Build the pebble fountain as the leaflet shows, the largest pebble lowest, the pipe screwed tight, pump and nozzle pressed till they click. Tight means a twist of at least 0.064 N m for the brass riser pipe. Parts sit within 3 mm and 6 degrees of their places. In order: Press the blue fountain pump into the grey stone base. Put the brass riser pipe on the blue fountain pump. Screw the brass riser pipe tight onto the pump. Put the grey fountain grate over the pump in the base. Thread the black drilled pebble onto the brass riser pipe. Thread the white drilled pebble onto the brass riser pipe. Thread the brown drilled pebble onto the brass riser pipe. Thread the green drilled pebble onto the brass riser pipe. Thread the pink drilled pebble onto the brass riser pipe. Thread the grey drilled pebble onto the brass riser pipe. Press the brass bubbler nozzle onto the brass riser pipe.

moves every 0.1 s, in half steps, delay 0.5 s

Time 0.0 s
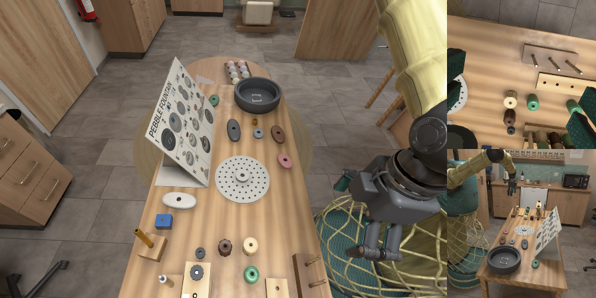C549 R564590290499600500485500401112e570493404

hold
B505500497
B516500489
B530499478
B542499469
B548499466
R500500502 B549498465
B545499467
B536499476
B522500484
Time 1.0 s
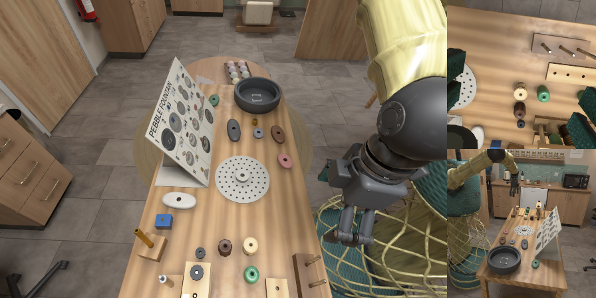C549 R553590298499600500480500402112e566493409

R503498495
hold
hold
hold
hold
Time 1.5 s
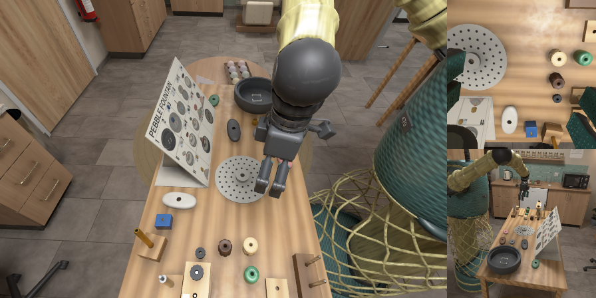C549 R527590320500600499469499405112e553493430

hold
hold
R474518496500496500496
R444538496500492500489
R418554492500490498500
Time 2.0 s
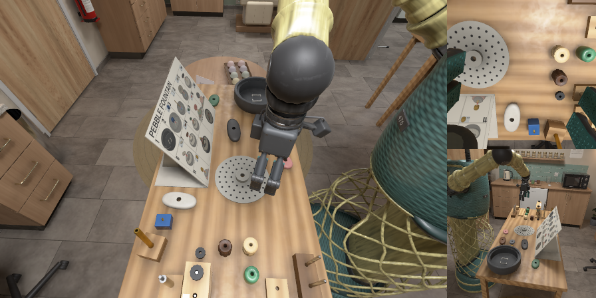C549 R527590320499600500469500405112e552493430

R402562488500486500492
R396568489500484502500
R396568489500484502493
R394570490500486502500
R394570489500486502493
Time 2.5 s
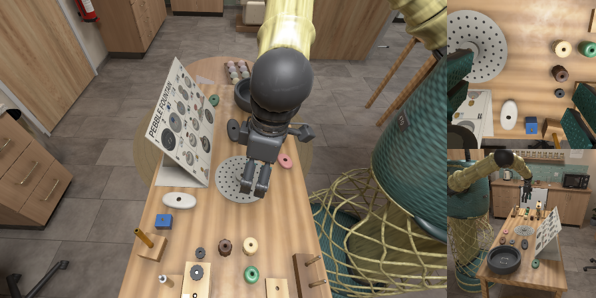C549 R520595319500600500473500404101e550497429

R394568489502484502500
R394568489501484504493e475566445
R396566487499486504500e478570444
R402562488500488502497e484570445
R424550493500490502500e490554455
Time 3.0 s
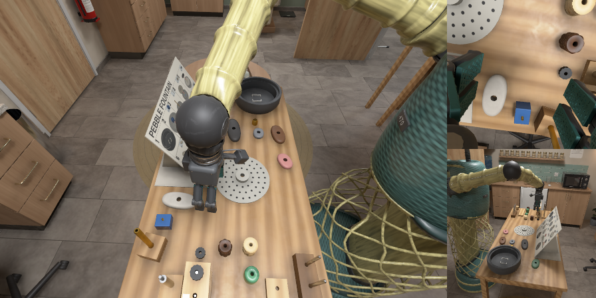C549 R491614316501600500486500401084e540516420

R448532494499492504500
R474514496
hold
hold
hold
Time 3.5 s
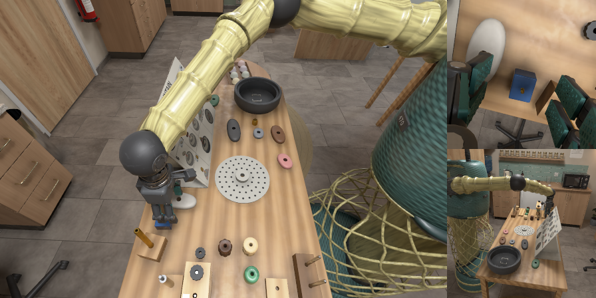C549 R462632313502600500500500400070e533539403

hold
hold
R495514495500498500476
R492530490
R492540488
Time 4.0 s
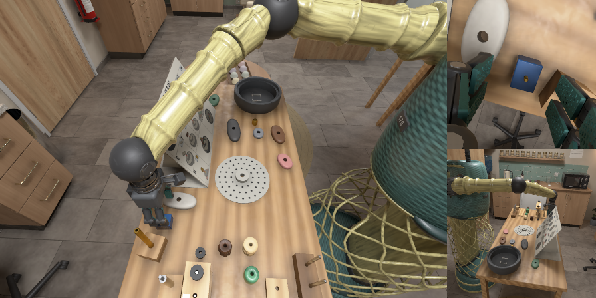C549 R459634313500600500502500400070e532541401

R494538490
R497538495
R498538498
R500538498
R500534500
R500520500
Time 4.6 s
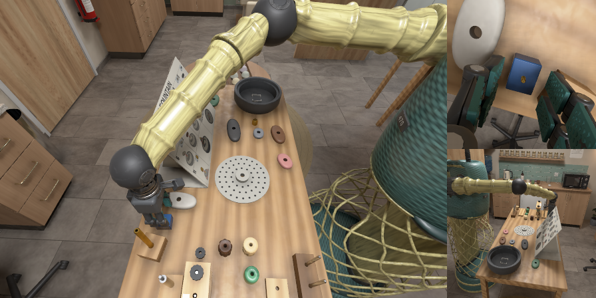C549 R458640311500600500503500400046e532545398

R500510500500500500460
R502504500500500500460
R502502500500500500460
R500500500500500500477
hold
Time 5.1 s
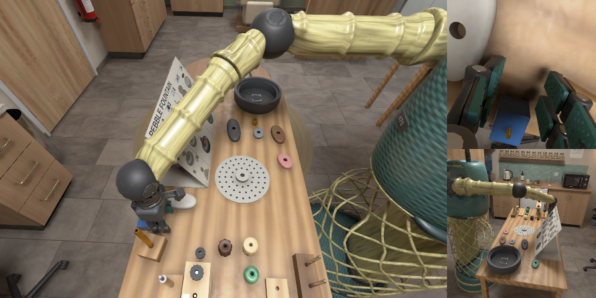C549 R457651311500600500503500400046e532553395

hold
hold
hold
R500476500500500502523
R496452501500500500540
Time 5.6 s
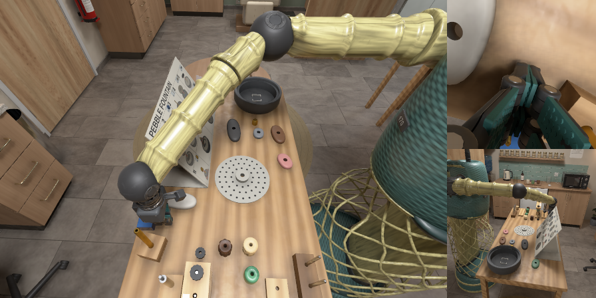C549 R457652310500600500503500400000e532553395

R479440503500500500540
R460448503500500500535
R454466502
R462484504
R479494503
hold
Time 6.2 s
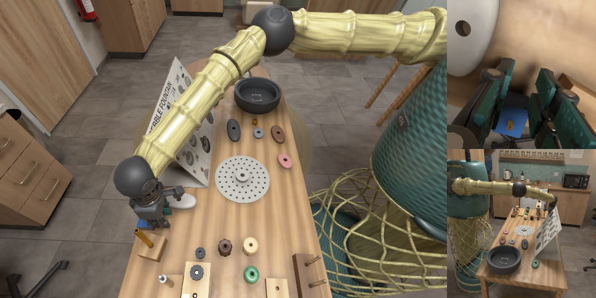C549 R456645311500600500503500400040e532550396

hold
hold
R493512496500500500483
R485522493
R483526492
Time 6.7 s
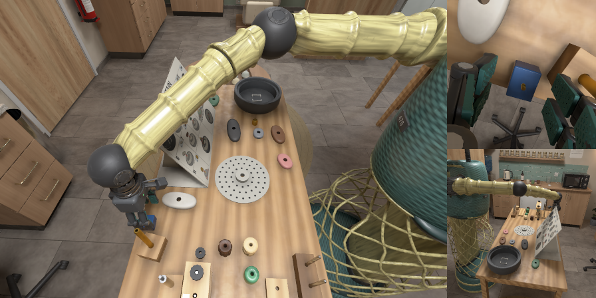C549 R448638312500600500503500400062e532550391

R487520495
R495512497500502502500
hold
hold
hold
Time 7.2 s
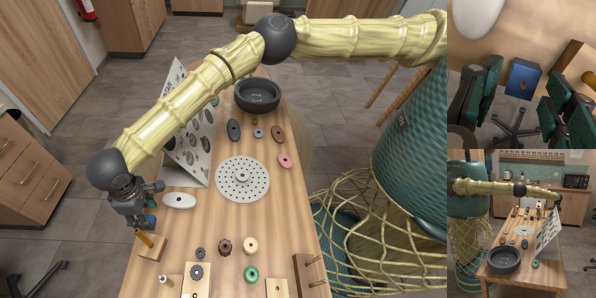C549 R445642311500600500503500400045e532554388

hold
hold
R498498500
hold
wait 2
R502502500
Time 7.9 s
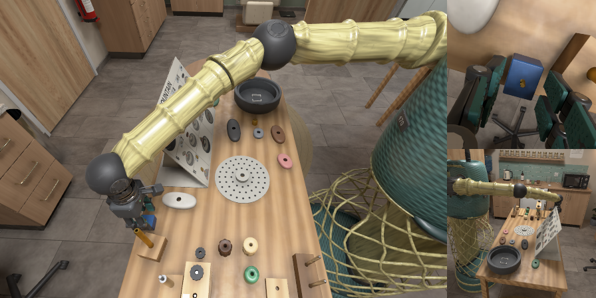C549 R444644310500600500502500400045e532555387

R502506500
R502510500
R500510500
R500510500
R500510498
R500512498
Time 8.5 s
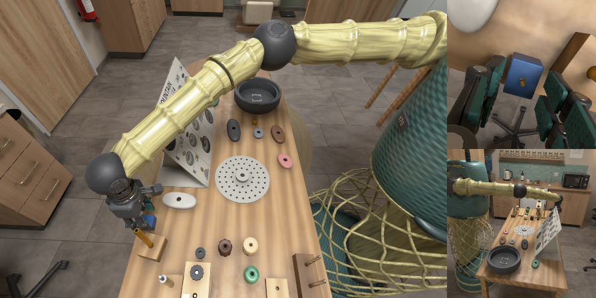C549 R444644310500600500502500400045e532555386

R500512500
R500512500
R500510500
R500510500
R500510500
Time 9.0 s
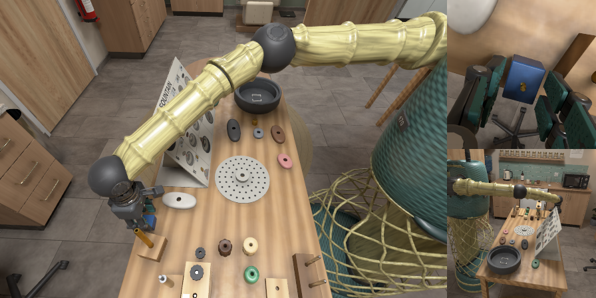C549 R444647310500600500502500400045e532557386

R500510500
R502510500502500500460
R500506498502500500460
R500502498500500500460
hold
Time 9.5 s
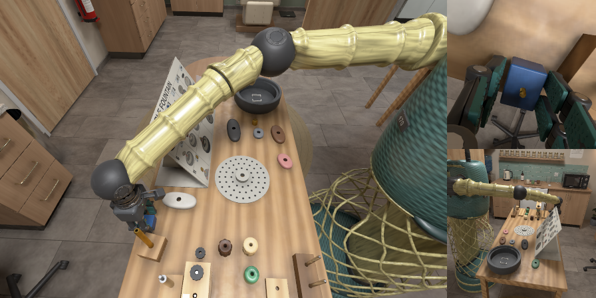C549 R444650310500600500502500400045e532559385

hold
hold
R502466500
R507430504500502500500e497446522
R527400516500508500500e497416549
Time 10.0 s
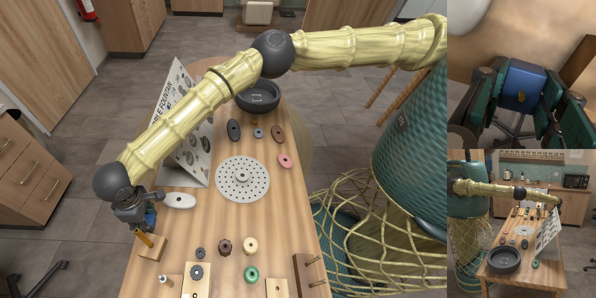C549 R444651310500600500502500400038e532560385

R553392528500516498500
R575398539500522498500
R590410549498528498500
R596424558499530496500
R597434571501530496500
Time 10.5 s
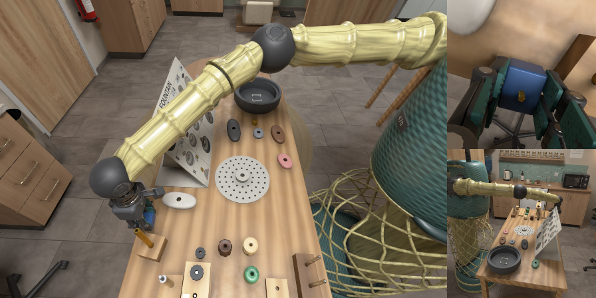C549 R445644310499600500501500400038e532554387

R591450586501532496500e540424605
R587464597501532496500
R579480606501530496500
R575492613500530498500
R572498617500530498500
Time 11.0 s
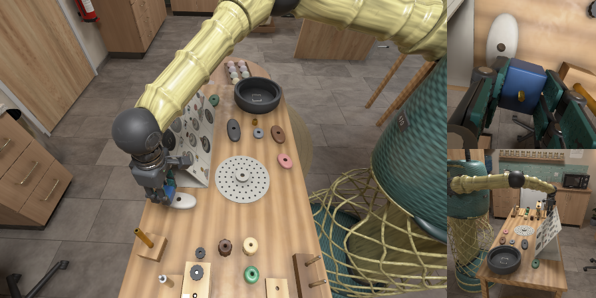C549 R467618323499600500478500403038e538524419

R572498619500530498500
R570498616500530498500
R570498616500528498500
R570498616500528498500
R572500617501530496500
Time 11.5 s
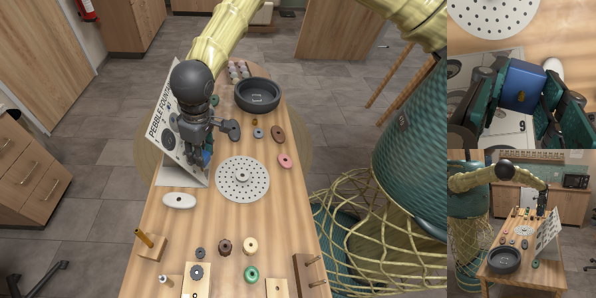C549 R489611350499600500451500413038e552511448

R570500616500530498500
R570498616500530498500
R572498617502530498500
R572500619502530498500
R570500616500528498500
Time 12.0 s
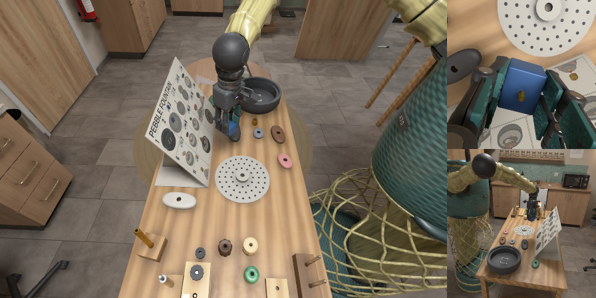C549 R509611381499600500430499429038e573505475

R568502618500530498500
R562512618502530498500
R552522616502530498500
R537536609502528498500
R525546598502526498500
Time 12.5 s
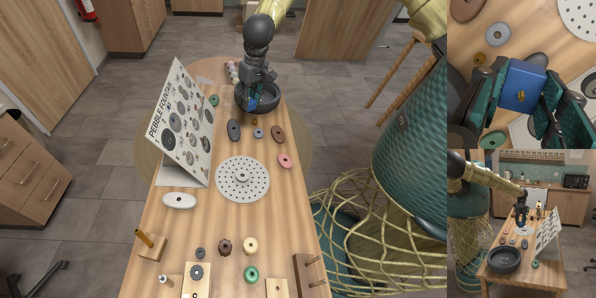C549 R528611413499600500413499451038e603506499

R514554591502526498500
R507560588500524498500
R502564584500524500500e534546520
R498564582502524500500e525542516
R499556567502518500500
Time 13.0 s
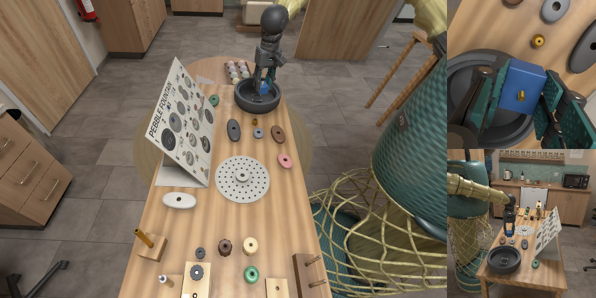C549 R541616440500600499404499473038e626512512

R499540549502514500500
R501520525
R500504508
R500498500
hold
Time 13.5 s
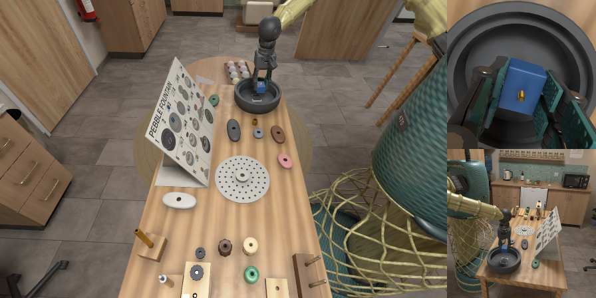C549 R543634466501600499400501497038e638525518

hold
hold
R496514491
R495530487
R494534488
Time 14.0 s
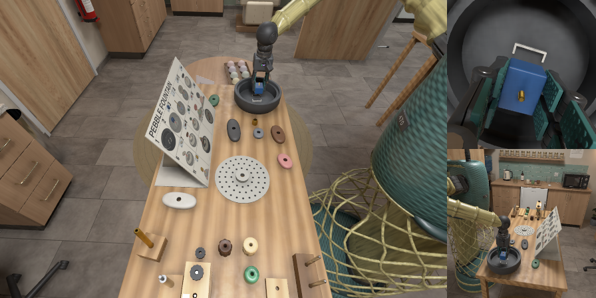C549 R543638471500600500400500502038e639526518

R497526493
R500512498
R502502498
hold
hold
hold
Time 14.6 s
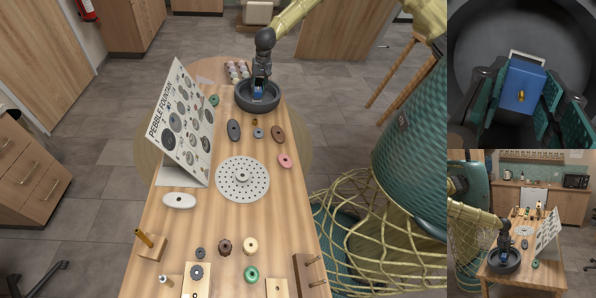C549 R542644469501600500400501502038e633527518

R500502500
R500506500
R500510500
R500510500
R500510498
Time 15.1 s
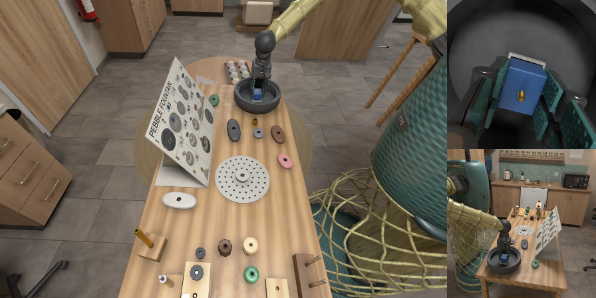C549 R542645469500600500400500502038e634528518

R500510498
R500510498
R500514498
R500520500
R500524500
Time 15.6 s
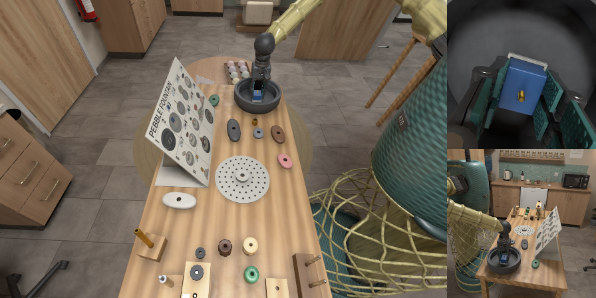C549 R542648469500600500400500502038e633528518

R498500500500500500500
hold
hold
R498500500
hold
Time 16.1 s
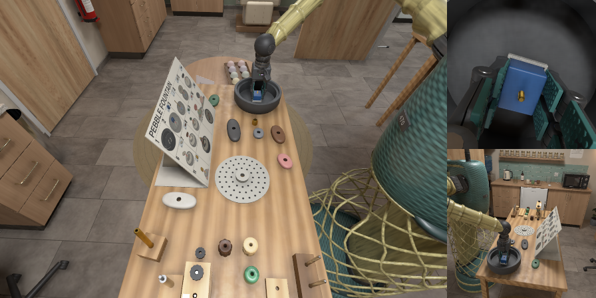C549 R542648469500600500400500502038e632528518

hold
R498498500
hold
hold
R498496500500500500516
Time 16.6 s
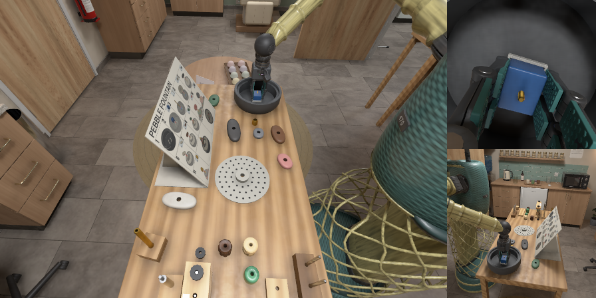C549 R542648469500600500400500502038e633528518

hold
hold
R500498498
hold
hold
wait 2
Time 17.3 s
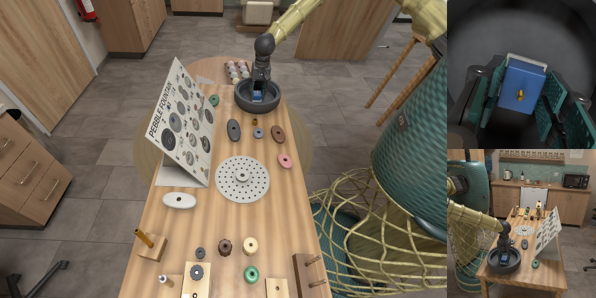C549 R542648469500600500400500502054e633528518

hold
R502498498
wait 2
R500500498
hold
R499484496
R497454493
R487438468500494500500
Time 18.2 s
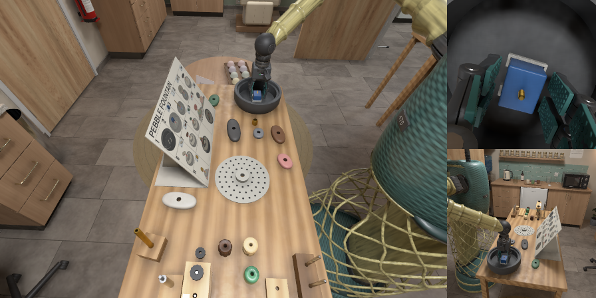C549 R542648469500600500400500502054e633528518

R466442431500484500500
R450458401500476498500
R443472387500474498500
R446478385500474500500e396476454
R448478386500472502500
R446480385498472500500
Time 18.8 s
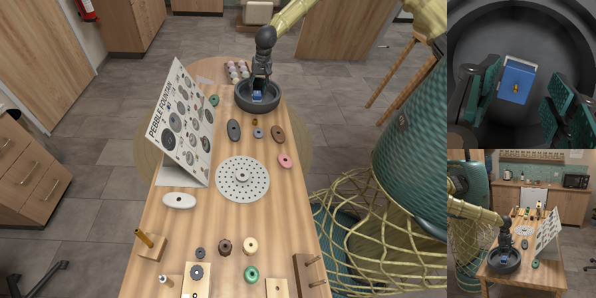C549 R540638464500600500400500498054e634525517

R444480385498474500500
R443480387498474500500
R446478385500472502500
R448478386500472502500
R446478385498474502500
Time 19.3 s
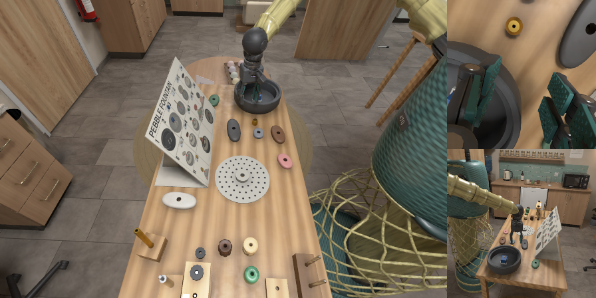C549 R524630431500600501404501471054e601515502

R443480387498474500500
R445480387500472500500
R446480385500472502500
R446478385498474502500
R446478385498474502500
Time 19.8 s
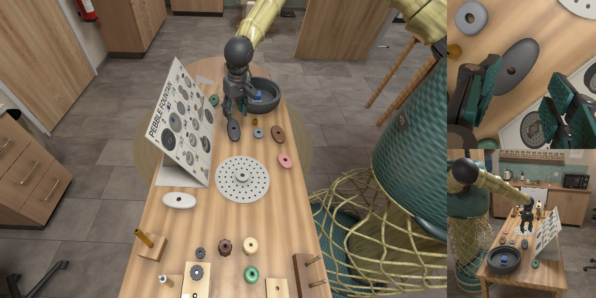C549 R511625403500600501413501450054e581511486

R445480387500474502500
R445480387500474502500
R444480385498472502500
R445480387498472502500
R445480387500474502500
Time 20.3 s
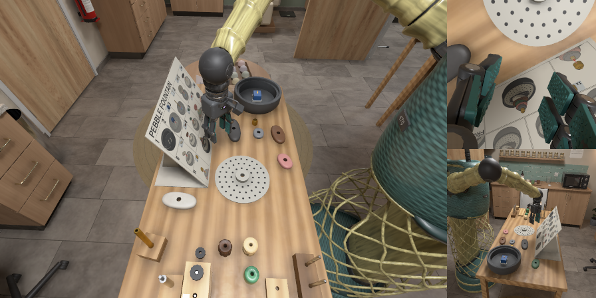C549 R494619369501600500430501428054e557512458

R445480387500474502500
R446480385500472502500
R445478387500472502500
R445480387500474502500
R445484389500474502500
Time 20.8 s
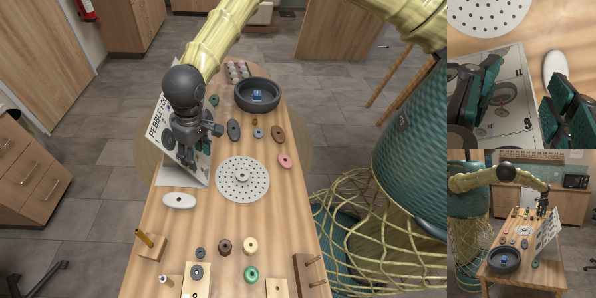C549 R479613339500600500451500413054e543517432

R445488389500474502500
R454492406500478502500
R467494429499484504500
R480498461499490504500
R490498488
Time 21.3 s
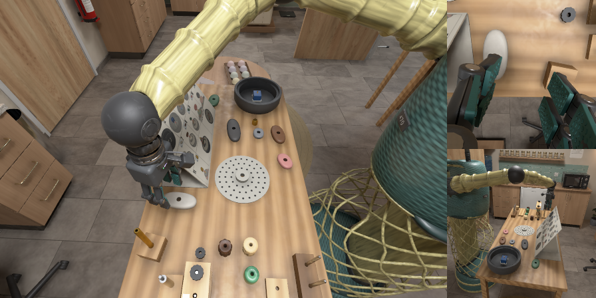C549 R464608308501600500474500403054e535525401

hold
hold
R500500502
hold
hold
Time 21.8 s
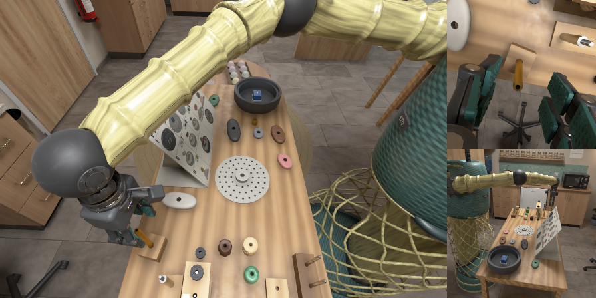C549 R457607291501600500488500401054e534532381

R497500503
hold
hold
hold
R490524500500500500483
R482548500500500500480e498528481
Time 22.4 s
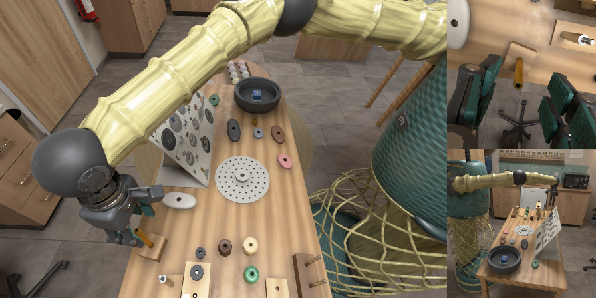C549 R456607292500600500487500401054e534532381

R484562500
R492558500
R500552500
R500542500500500502489
R500528500
R500514500500500500477
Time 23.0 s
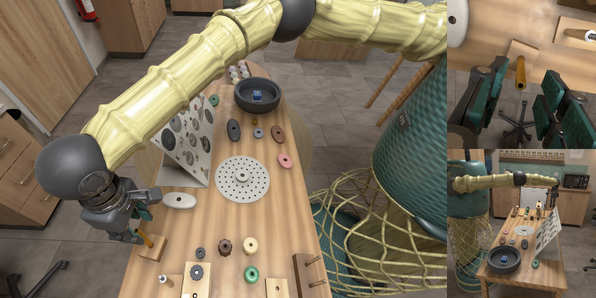C549 R453614292500600500487500401034e534537379

R500504500
hold
hold
hold
hold
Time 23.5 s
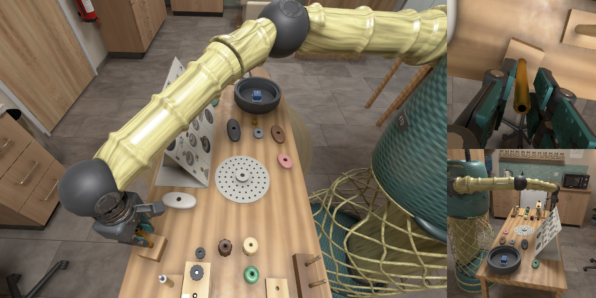C549 R453625292500600500487500401020e533543378

R500466500
R503432505
R515408526
R527402551
R537410580e511420599
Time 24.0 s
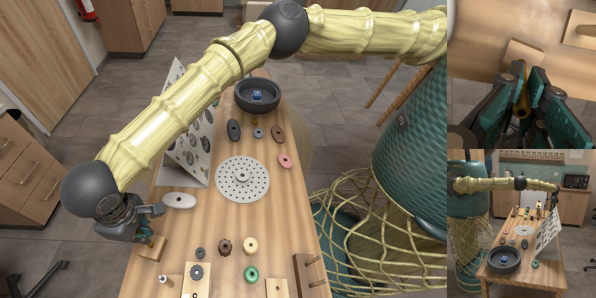C549 R453625292500600500487500401008e533543378

R546424596
R553432604
R553434604
R554442608
R556450609
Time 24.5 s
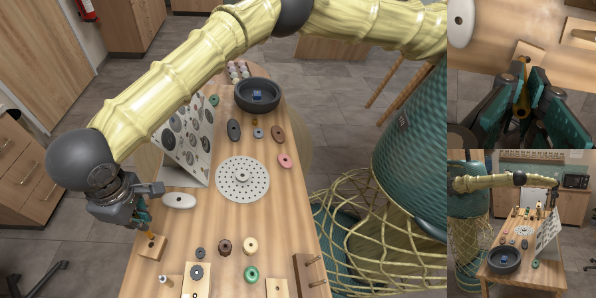C549 R457605299499600500487500401008e535526393

R552466606e542462606
R549480601
R548496597
R548506595
R546512594
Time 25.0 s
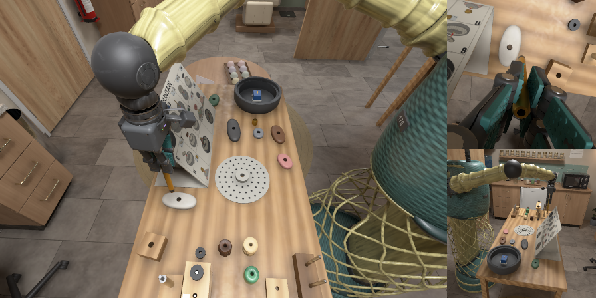C549 R471588327499600500487499401008e543511426

R547514592500498498500
R547518592
R546518594
R547516592
R547516592
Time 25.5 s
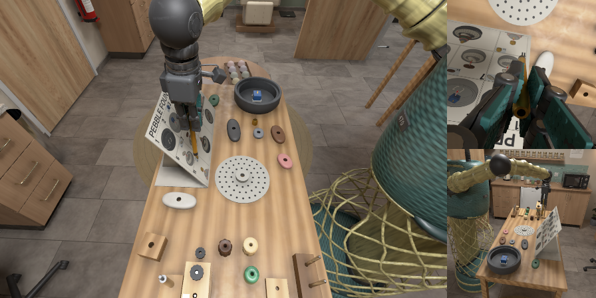C549 R484586354499600500487499401008e555507452

R547516592
R547516592
R547518592
R547518592
R547516592
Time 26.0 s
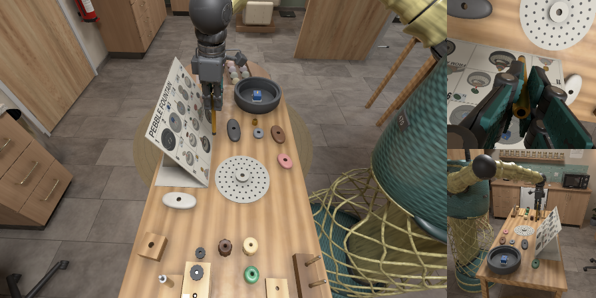C549 R495590377499600499488499401008e567508470

R547516592
R545516590
R545514590
R545516590
R545516592
